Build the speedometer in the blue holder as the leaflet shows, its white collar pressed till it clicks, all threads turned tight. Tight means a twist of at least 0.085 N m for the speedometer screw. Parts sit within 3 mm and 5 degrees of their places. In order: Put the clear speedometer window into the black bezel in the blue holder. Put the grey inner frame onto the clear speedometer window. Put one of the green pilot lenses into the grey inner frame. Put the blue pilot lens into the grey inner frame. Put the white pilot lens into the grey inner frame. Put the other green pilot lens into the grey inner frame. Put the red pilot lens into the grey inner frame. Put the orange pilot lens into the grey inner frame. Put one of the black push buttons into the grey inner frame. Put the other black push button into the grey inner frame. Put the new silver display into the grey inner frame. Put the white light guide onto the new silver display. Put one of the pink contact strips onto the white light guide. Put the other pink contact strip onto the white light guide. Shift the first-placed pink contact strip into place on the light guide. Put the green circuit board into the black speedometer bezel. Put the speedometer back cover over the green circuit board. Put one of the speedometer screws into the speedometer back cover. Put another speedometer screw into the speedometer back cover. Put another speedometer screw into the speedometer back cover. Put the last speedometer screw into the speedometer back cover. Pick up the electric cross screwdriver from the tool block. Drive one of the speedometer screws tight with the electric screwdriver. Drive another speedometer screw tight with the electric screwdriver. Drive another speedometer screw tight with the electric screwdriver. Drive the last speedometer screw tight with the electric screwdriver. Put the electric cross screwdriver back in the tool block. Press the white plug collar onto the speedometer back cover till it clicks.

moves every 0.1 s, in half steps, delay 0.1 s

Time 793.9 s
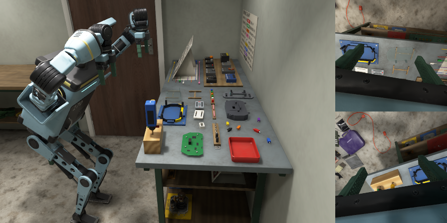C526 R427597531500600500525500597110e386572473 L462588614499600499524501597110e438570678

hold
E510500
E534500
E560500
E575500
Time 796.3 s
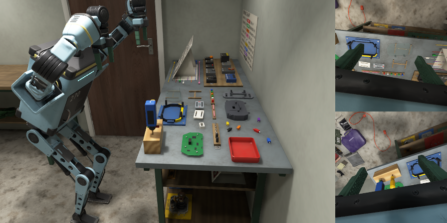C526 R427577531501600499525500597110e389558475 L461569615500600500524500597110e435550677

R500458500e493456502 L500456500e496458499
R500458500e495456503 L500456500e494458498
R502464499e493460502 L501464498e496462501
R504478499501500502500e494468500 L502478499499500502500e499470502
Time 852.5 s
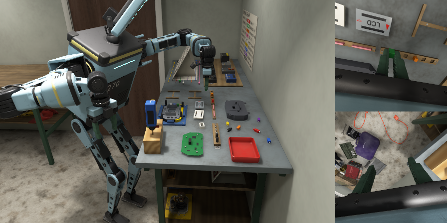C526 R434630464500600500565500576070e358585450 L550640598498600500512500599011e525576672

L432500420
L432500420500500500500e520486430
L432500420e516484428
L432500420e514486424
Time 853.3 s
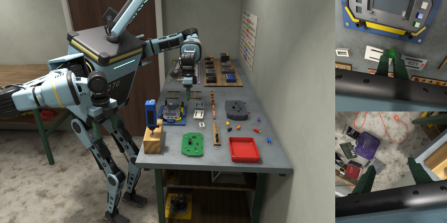C526 R434630465500600500565500576070e358585450 L519640561498600500512500599011e532571636

L432510422
L438518428e489504412
L456536448e490510436
L474550470
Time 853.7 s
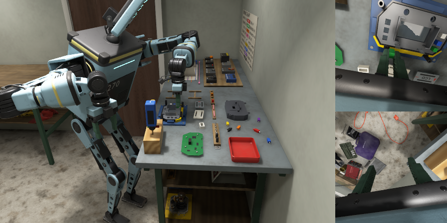C526 R434630464500600500565500576070e358585450 L507643547498600500512500599011e531572621

L490554488
L498544496
L500526500
L500508500
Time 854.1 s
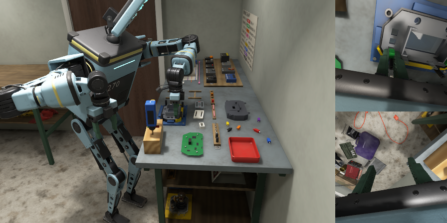C526 R434630465500600500565500576070e358585450 L504653545498600500512500599011e530577615

hold
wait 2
L500502500500498500500
L502504500
L502508500
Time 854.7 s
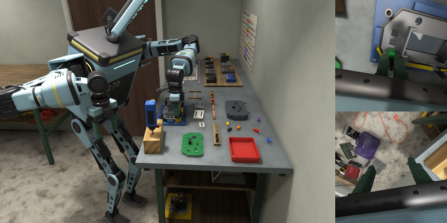C526 R434630465500600500565500576070e358585450 L505654545498600500511500599011e530578615

L500510500
L500510500
L500512500
L500512500
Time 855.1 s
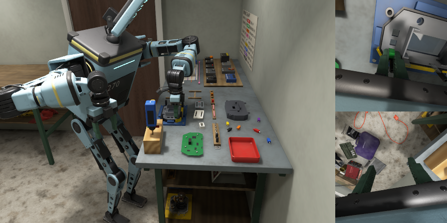C526 R434630464500600500565500576070e358585450 L505656545498600500511500599011e531579615

L500508500
hold
hold
L500500500
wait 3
L500500500500500500510
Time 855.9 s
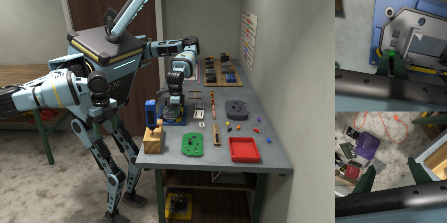C526 R434630465500600500565500576070e358585450 L505657545498600500511500599011e531579614

L500500500500500500507
hold
hold
L500492500
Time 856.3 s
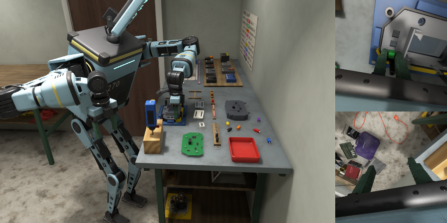C526 R434630464500600500565500576070e358585450 L505657545498600500511500599018e531579614

L500470500
L506452506
L518446518
L536454534500500500506
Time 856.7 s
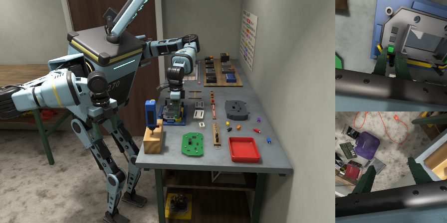C526 R434630464500600500565500576070e358585450 L506650546498600500511500599018e531577616

L560468554
L574484568e509492584
L580494574e505496588
L580498574
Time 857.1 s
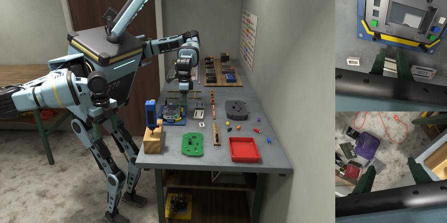C526 R434630465500600500565500576070e358585450 L519644558498600499511501599024e533573630

L580500574
L580502574
L580500574
L580500574e490506560
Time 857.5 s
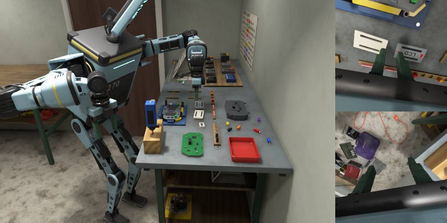C526 R434630465500600500565500576070e358585450 L536644574498600499511501599024e532575648

L580500572e488502554
L578504570
L578510570500502500500
L568520562
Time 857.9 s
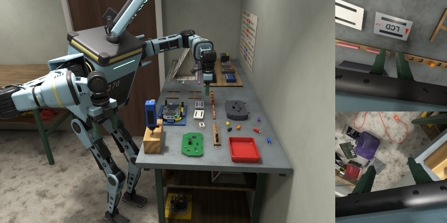C526 R434630464500600500565500576070e358585450 L553644590498600499511501599024e530577661

L546524542
L524526522
L510514510
hold
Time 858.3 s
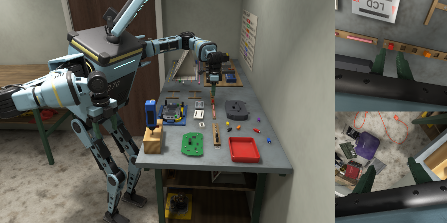C526 R434630465500600500565500576070e358585450 L562649598498600500512501599024e529580666

hold
L500500498
hold
hold
hold
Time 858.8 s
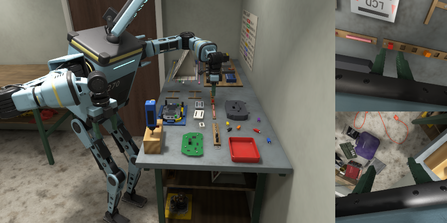C526 R434630464500600500565500576070e358585450 L562649598498600500512501599024e529580666

L500500498
hold
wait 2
L500524500
L500544500
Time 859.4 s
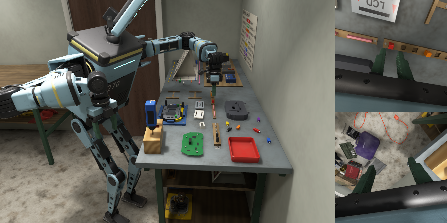C526 R434630465500600500565500576070e358585450 L562649598498600500512501599024e529580666

L500550502e504512492
L500542500
L500526500
hold
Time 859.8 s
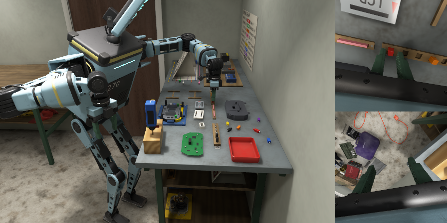C526 R434630465500600500565500576070e358585450 L562659598498600500512501599024e529583664

hold
L500500500500500500476
hold
hold
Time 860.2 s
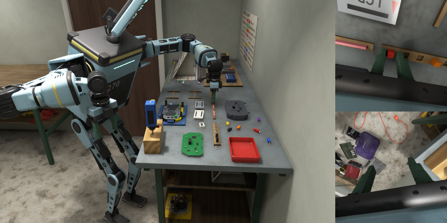C526 R434630465500600500565500576070e358585450 L562660598498600500512501599013e529584664

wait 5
L500500502
hold
hold
L500474502
L498448502
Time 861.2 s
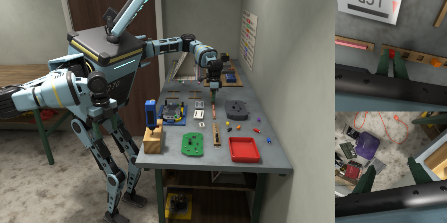C526 R434630464500600500565500576070e358585450 L562659598498600499512501599011e529583665

L498428500
L492424494
L470438474
L446460454
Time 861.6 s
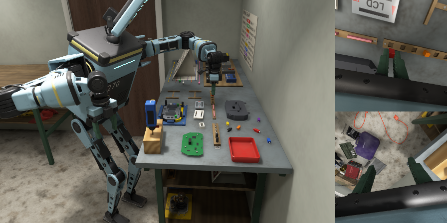C526 R434630465500600500565500576070e358585450 L562646598498600499512501599011e528579666

L428480440e508478468
L422488434
L420496434
L418500432500500500500
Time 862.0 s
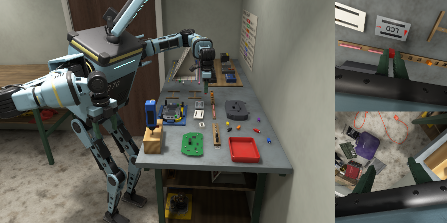C526 R434630464500600500565500576070e358585450 L548640586498600500512500599011e530575660

L420500432
L420502432e508484432
L418502432
L418500434
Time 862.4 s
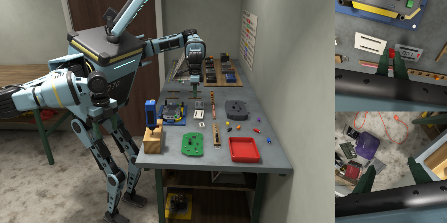C526 R434630465500600500565500576070e358585450 L530640571499600500512500599011e532573647

L420500434
L420502432
L420510434e491494414
L424518438
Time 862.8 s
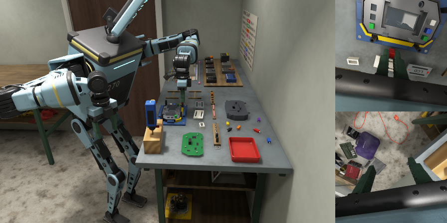C526 R434630465500600500565500576070e358585450 L512640556498600500512500599011e532571630

L446534454
L470550474
L488554488
L496544496498498498500
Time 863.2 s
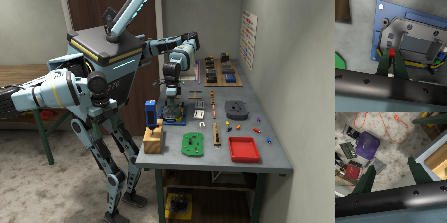C526 R434630464500600500565500576070e358585450 L500648546498600501512500599011e530574615

L500526500
L500508502500500500500
hold
L502500500
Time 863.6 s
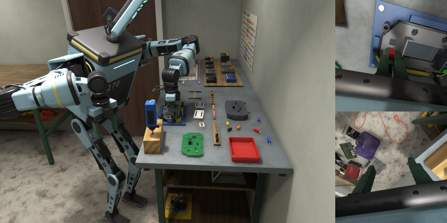C526 R434630464500600500565500576070e358585450 L500654546499600500511500599011e530577614

hold
hold
L500502500
L500506500
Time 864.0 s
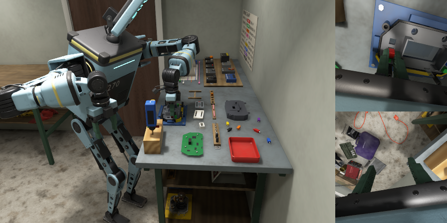C526 R434630464500600500565500576070e358585450 L500654546499600500511500599011e530577614

L500510500
L500510500
L500512500
L500500500
hold
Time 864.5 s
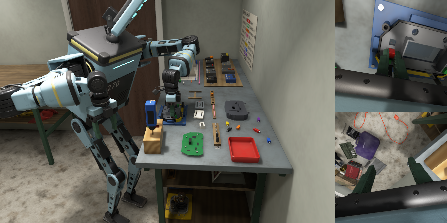C526 R434630465500600500565500576070e358585450 L500655546499600500511500599011e530578614

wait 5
L500502500
L500506500
L500508500
L502512500
L502516500
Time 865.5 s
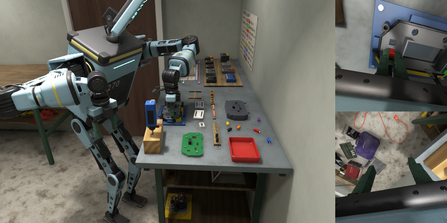C526 R433630465500600500565500576070e358585450 L500655546499600500511500599011e530578614

L500500500
hold
hold
hold
hold
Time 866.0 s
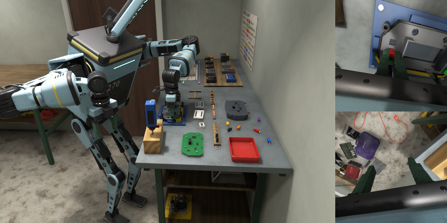C526 R434630464500600500565500576070e358585450 L500655546499600500511500599011e530578614

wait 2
L500498500
L500500500
L500504498
L500508500
L500510500
L500514500
L500500500
hold
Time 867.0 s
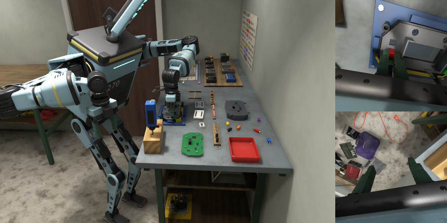C526 R433630465500600500565500576070e358585450 L500655546499600500511500599011e530578614

hold
hold
hold
hold
L502502500
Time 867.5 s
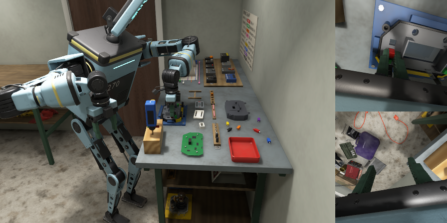C526 R434630465500600500565500576070e358585450 L500655546499600500511500599011e530578614

L502506500
L500510500
L500514502
L500512500
